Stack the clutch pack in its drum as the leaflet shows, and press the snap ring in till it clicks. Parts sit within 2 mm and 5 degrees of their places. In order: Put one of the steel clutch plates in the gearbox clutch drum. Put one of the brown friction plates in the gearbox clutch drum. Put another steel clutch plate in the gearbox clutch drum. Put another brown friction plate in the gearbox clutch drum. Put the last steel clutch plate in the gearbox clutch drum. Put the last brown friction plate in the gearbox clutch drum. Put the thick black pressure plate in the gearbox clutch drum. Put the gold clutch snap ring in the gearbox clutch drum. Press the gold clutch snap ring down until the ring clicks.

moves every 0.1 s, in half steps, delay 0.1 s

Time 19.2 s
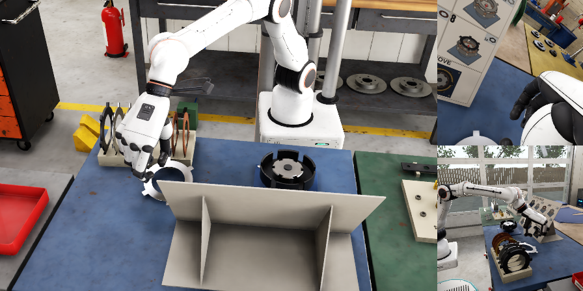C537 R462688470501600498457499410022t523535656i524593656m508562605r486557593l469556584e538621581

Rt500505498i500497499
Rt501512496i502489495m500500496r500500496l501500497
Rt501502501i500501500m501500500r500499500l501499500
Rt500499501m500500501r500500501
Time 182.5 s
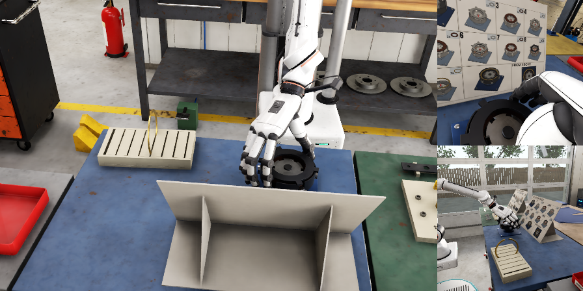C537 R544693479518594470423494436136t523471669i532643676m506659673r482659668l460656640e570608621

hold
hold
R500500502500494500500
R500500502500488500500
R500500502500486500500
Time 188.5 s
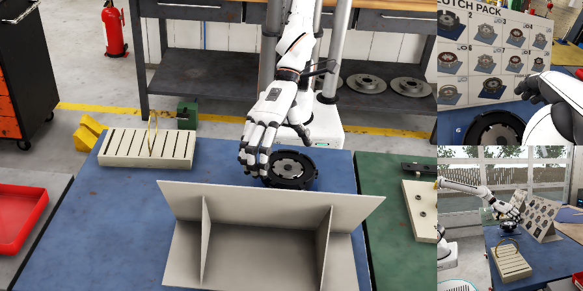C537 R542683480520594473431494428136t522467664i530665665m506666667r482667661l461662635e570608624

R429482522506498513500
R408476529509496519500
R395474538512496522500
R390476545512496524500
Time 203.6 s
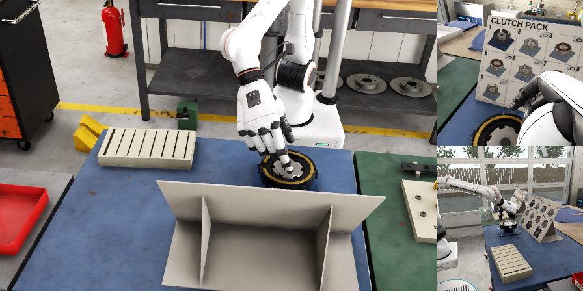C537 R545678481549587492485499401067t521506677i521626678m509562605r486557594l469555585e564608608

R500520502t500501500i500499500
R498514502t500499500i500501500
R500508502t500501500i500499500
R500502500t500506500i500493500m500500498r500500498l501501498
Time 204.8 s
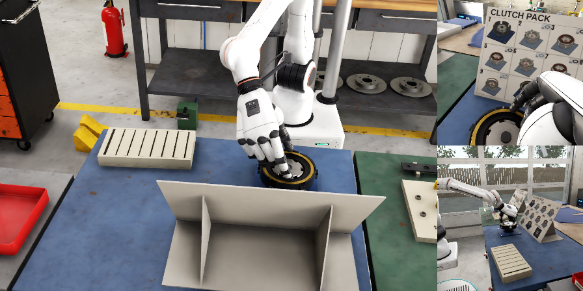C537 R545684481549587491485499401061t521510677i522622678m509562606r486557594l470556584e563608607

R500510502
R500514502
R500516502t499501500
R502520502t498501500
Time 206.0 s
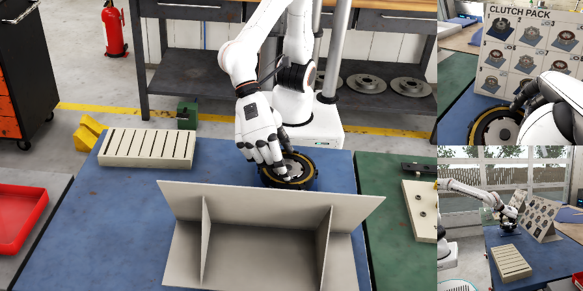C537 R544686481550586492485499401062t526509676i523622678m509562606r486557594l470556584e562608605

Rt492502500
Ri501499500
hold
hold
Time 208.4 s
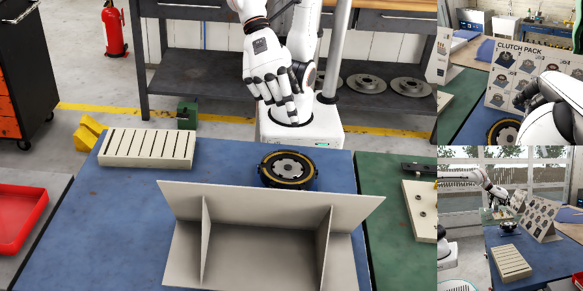C537 R548652496548587490484497401091t521490677i521642678m509562606r486557594l470556584e573608623

hold
hold
hold
hold
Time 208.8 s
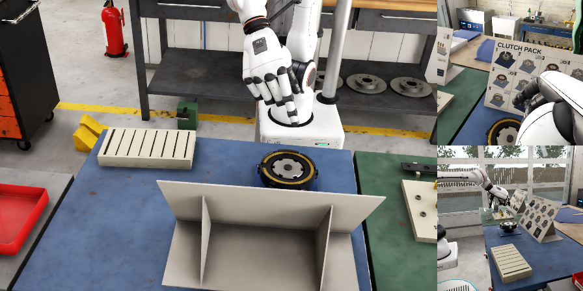C537 R548652496548587490484497401091t521490677i521642678m509562606r486557594l470556584e573608623

done
